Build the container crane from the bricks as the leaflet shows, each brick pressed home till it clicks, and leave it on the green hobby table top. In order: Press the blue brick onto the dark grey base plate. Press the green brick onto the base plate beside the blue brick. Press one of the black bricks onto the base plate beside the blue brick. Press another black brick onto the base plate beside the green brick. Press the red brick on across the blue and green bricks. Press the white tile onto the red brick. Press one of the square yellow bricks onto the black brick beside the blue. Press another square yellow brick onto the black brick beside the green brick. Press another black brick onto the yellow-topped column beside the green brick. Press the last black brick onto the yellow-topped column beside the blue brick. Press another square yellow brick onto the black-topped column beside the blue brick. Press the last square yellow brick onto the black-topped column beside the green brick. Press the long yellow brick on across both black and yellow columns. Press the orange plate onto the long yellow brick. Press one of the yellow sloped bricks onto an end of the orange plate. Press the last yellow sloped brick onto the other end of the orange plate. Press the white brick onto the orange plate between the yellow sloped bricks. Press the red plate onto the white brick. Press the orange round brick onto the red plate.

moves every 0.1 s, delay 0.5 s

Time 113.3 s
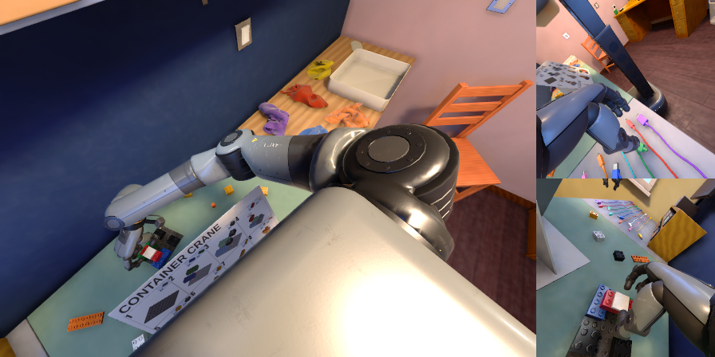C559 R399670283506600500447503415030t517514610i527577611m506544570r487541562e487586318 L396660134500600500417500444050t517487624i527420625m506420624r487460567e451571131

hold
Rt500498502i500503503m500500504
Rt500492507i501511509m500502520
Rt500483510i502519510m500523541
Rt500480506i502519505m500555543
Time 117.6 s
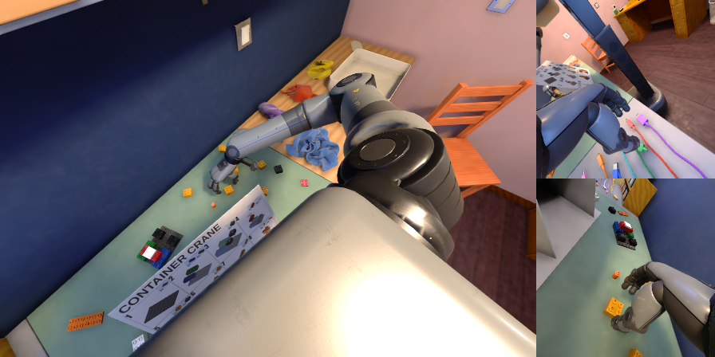C559 R458672346500600502414501449054t517511623i527582625m506583625r487540567e549573346 L396660134500600500417500444050t517487624i527420625m506420624r487460567e451571131

R499508500t500504500i500495500m500495500
R500504501i500495500m500495500
Rt500504500i500495500m500495500
Rt500504500i500495500m500495500
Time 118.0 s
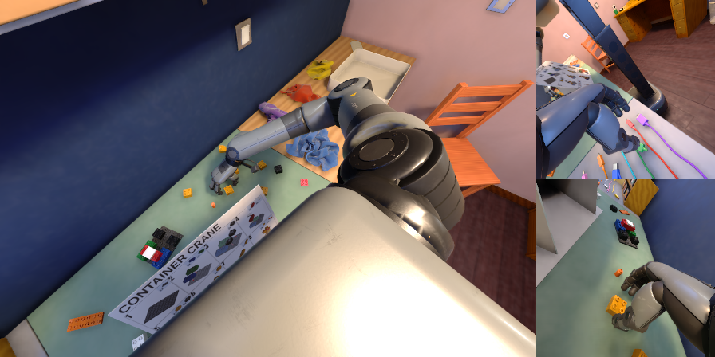C559 R459677346499600502414501449045t517516623i526577625m506578625r487540567e548577345 L396660134500600500417500444050t517487624i527420625m506420624r487460567e451571131

Rt500504500i500495500m500495500
Rt500504500i500495500m500495500
R500497500t500499500i500499500m500498500
R500493500t500504499i500499499m500499499r500500499
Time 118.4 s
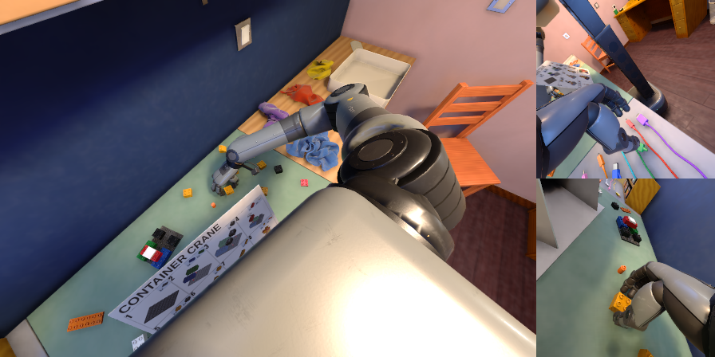C559 R458680347499600502414501449035t517520624i526571625m506571625r487540567e547578344 L396660134500600500417500444050t517487624i527420625m506420624r487460567e451571131

R500489500t500509498i500497499m500498498r500500497
R500488499t501512498i500496499m500496498
R500492500i500495499r500500497
Rm500495499r500500497
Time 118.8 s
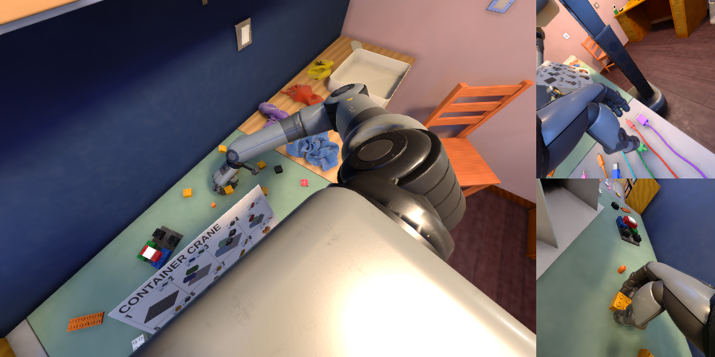C559 R458679347499600502414501449029t517521624i525567625m506567625r487540567e548578344 L396660134500600500417500444050t517487624i527420625m506420624r487460567e451571131

Rr500500497
Rr500500497
R500498500
R500490500500498500500r500501497
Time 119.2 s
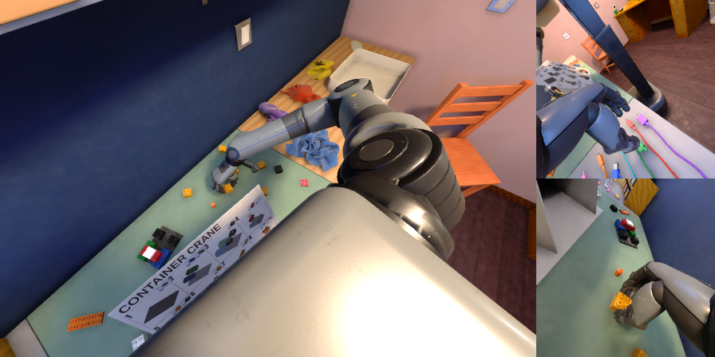C559 R458675346499600502414501449027t517524623i525568624m506568624r487540564e549575345 L396660134500600500417500444050t517487624i527420625m506420624r487460567e451571131

R500479500500495500500
R497469497500492500500e501482506
R493464492499490499500r500501498
R482469480499489499500
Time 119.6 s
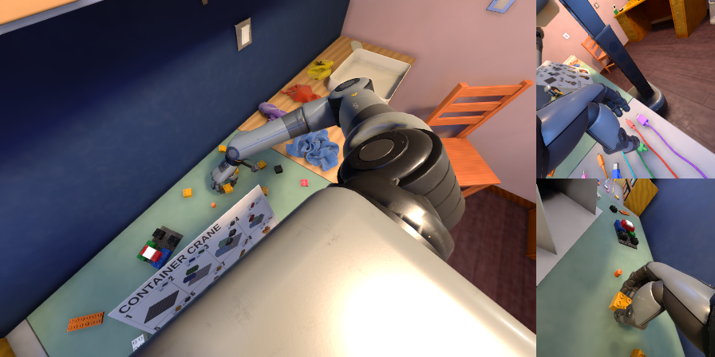C559 R458675346499600502414501449027t517524623i525567624m506567624r487540560e549575345 L396660134500600500417500444050t517487624i527420625m506420624r487460567e451571130

R472479467499489499500
R465489459499489499500
R464496458500489500500e465509500
R464500458500490500500e461509498
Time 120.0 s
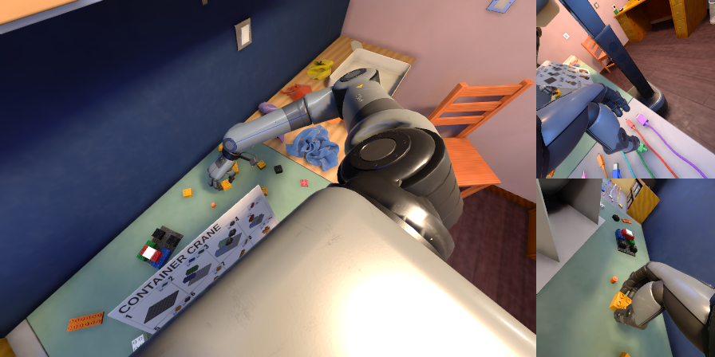C559 R457663345499600502420501440027t517524623i525567624m506567624r487541558e550569347 L396660134500600500417500444050t517487624i527420625m506420624r487460567e451571130

R464500458500490500500e459510495
R464500458499489500500e458510492
R464499458500489500500
R464500458500490500500
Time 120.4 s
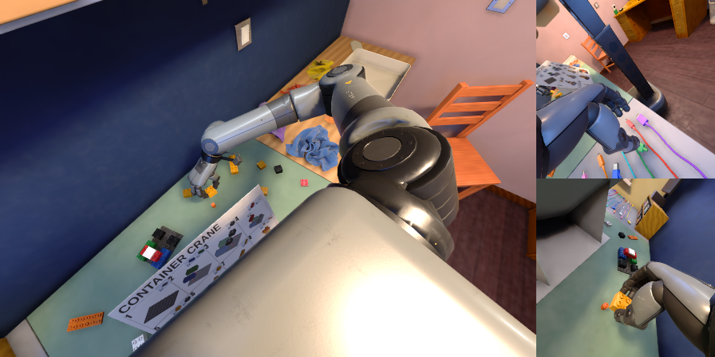C559 R443657329500600501431501427027t517524623i525567624m506567624r487542556e538571348 L396660134500600500417500444050t517487624i527420625m506420624r487460567e451571131

R465503459500490500500
R470509464500490500500
R476515471500490500500
R487521484500491500500
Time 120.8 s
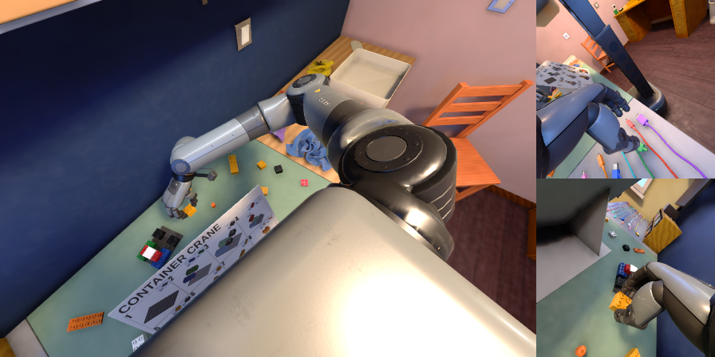C559 R428657311501600501444502417027t517524623i525567624m506567624r487542556e520575344 L396660134500600500417500444050t517487624i527420625m506420624r487460567e451571130

R496523495500494500500e486510485
R500519500500497501500e494506491
R501513501
R501508500
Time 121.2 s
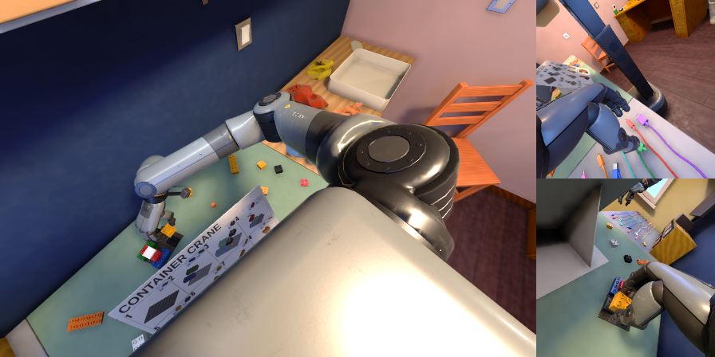C559 R415661296502600502457502410027t517524623i525567624m506567624r487542556e503580335 L396660134500600500417500444050t517487624i527420625m506420624r487460567e451571131

R500505500
hold
hold
hold
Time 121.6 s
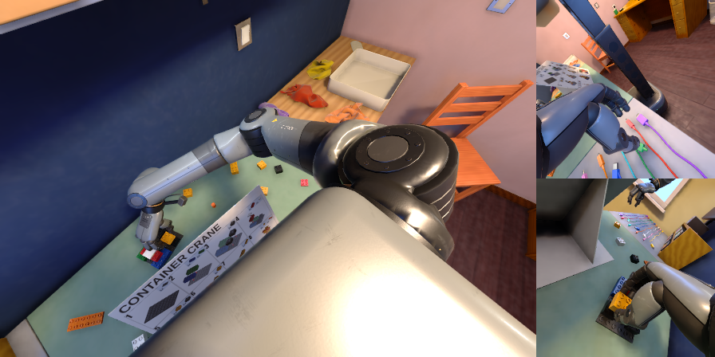C559 R413669294502600501463502407027t517524623i525567624m506567624r487542556e498584330 L396660134500600500417500444050t517487624i527420625m506420624r487460567e451571130

hold
hold
R501503500t501517496i499491498m500492497r500501501
R501506500500500501500t502526492i499486496m500487495
R501507500t503527491i499486496
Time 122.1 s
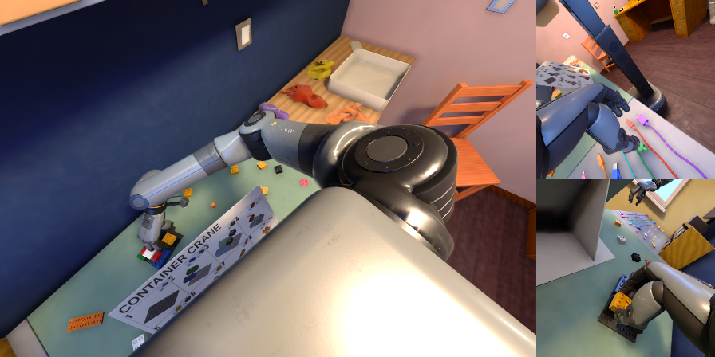C559 R413670294501600502463502407027t517524623i525567624m506567624r487542556e498585329 L396660134500600500417500444050t517487624i527420625m506420624r487460567e451571131

R500506500500500501500t503528491i499485496m500486495
Rr500500499
hold
hold
R500506500
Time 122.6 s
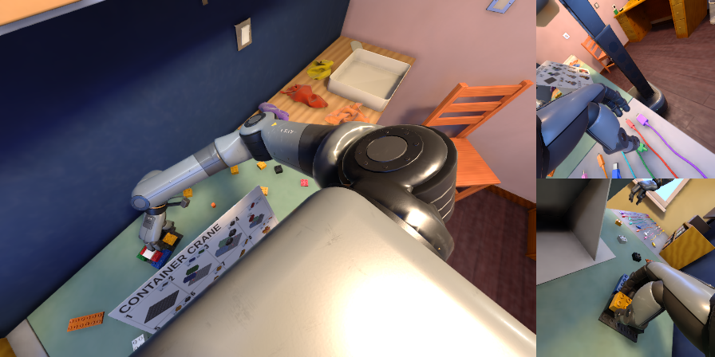C559 R414672294501600502463502407026t517524623i525567624m506567624r486543557e499586329 L396660134500600500417500444050t517487624i527420625m506420624r487460567e451571131

R500510500
R501511500
R501512500
R501513500
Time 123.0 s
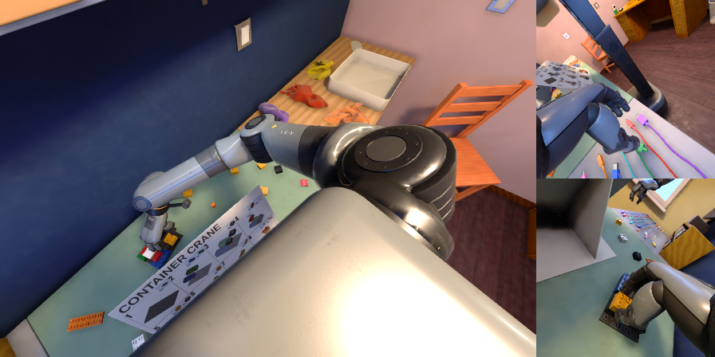C559 R413673294500600502463501407026t517524623i525566625m506566624r486543557e498586329 L396660134500600500417500444050t517487624i527420625m506420624r487460567e451571131

R500510500
R501504500
R501500500 L500500500
R500497500
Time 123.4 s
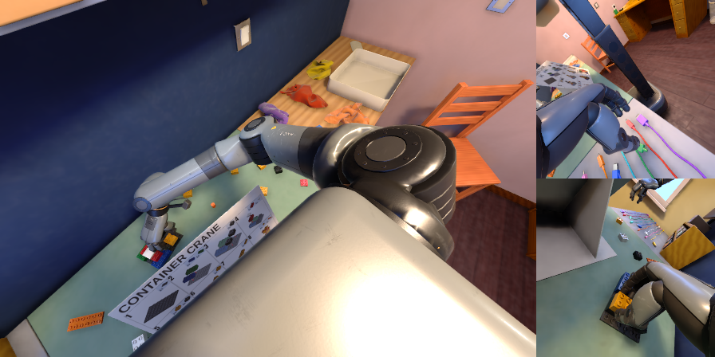C559 R412674295499600502463501407025t517524623i525566625m506566624r486543556e497588327 L396660134500600500417500444050t517487624i527420625m506420624r487460567e450571131

R500495500t505529490
R500495500 L500499500
hold
hold
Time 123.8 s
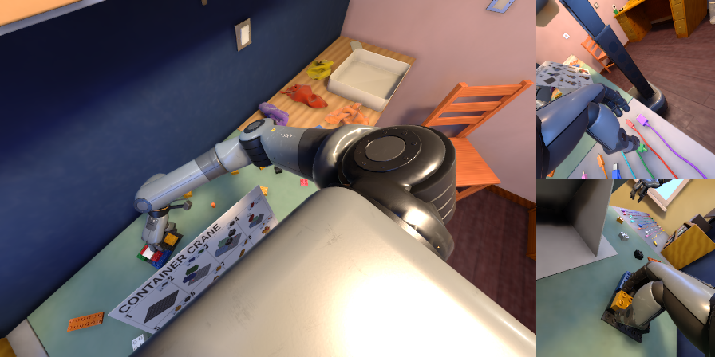C559 R413675294500600502463501407025t516524623i525566625m506566624r486543556e498588327 L396660134500600500417500444050t517487624i527420625m506420624r487460567e451571131

hold
R500502500t502521494i499488496m500490496
R500504500t501507499i500496499m500496499
R501502500t500499500i500501500m500501500
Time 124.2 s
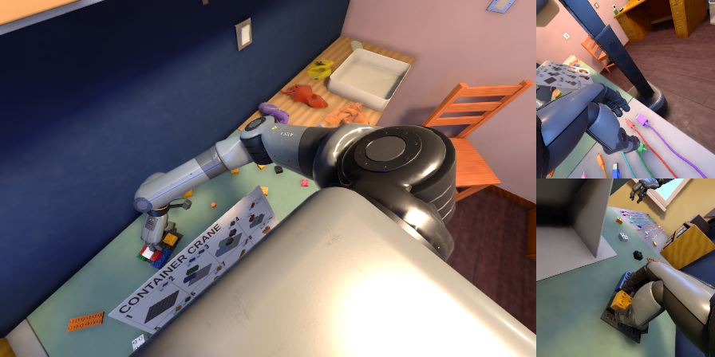C559 R413674294500600502463502407025t517525623i525567625m506567625r486543556e499587328 L396660134500600500417500444050t517487624i527420625m506420624r487460567e451571131

R501497501t500499500
R500487501t500499500i500502500m500502500
R500478500t500499500i500502500m500502500e502486512
R500481500t500496500i501506500m500506500r500499502e501488510
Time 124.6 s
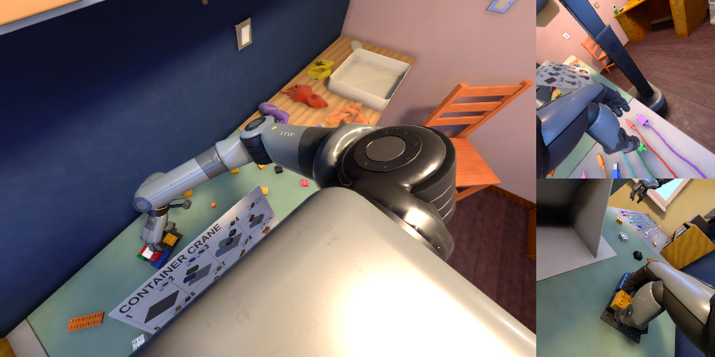C559 R413675294500600502463502407026t517524623i525567625m506567625r486543556e498588327 L396660134500600500417500444050t517487624i527420625m506420624r487460567e451571131

R500490500500499500500t500494500i501508500m500508500r500499505
R500497495500493500500t500496500r500498506
R500499491500487500500i500503500r500498506
R500500489500485500500r500499505
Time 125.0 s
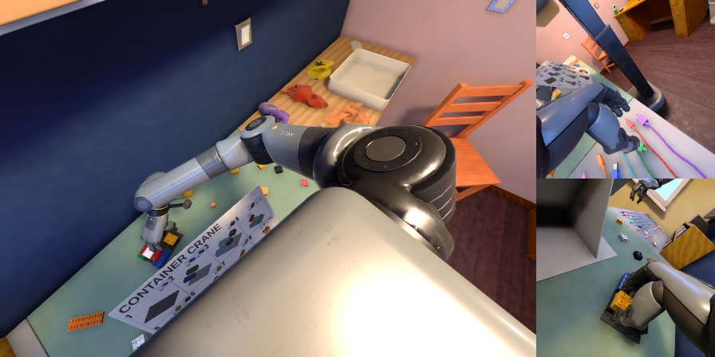C559 R413671294500600502463501407031t517522624i526569625m506569625r486543556e499585330 L396660134500600500417500444050t517487624i527420625m506420624r487460567e451571131

R500500489500485501500
R501500489499485501500r500500502
R501501490499486500500
R500502494500491500500
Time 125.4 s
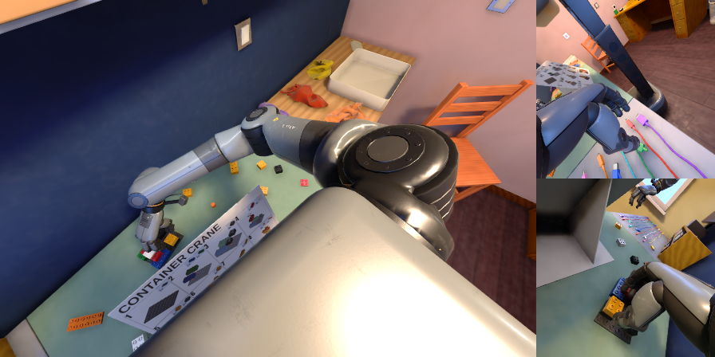C559 R413667293500600502469502405043t517517624i526577625m506576625r487541562e497584329 L396660134500600500417500444050t517487624i527420625m506420624r487460567e451571130

R500503498
R500503500
hold
hold
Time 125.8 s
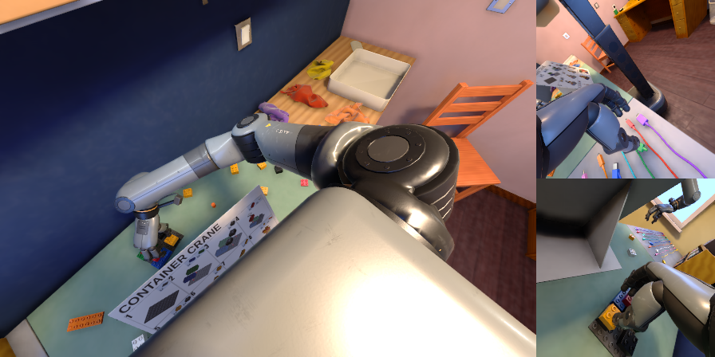C559 R414667288499600501491501400044t517517624i526577625m506577625r487540566e492585325 L396660134500600500417500444050t517487624i527420625m506420624r487460567e451571131

hold
R500494500t500497500i500503500m500503500
R501487500
R500478500e502488511
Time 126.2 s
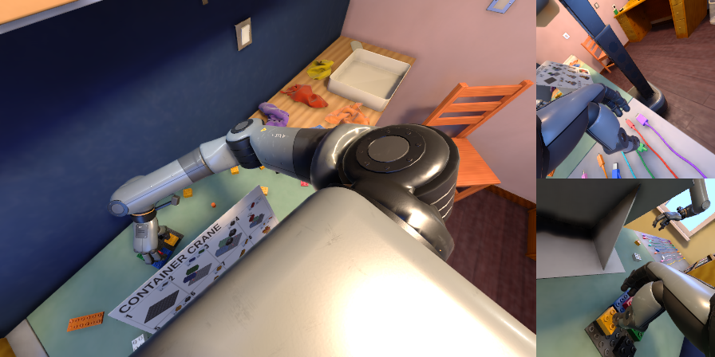C559 R413668287499600501497501400044t517517624i526577625m506577625r487540566e491585323 L396660134500600500417500444050t517487624i527420625m506420624r487460567e451571131

R502472502e503485514
R511470511e512484521
R521473520
R530481529
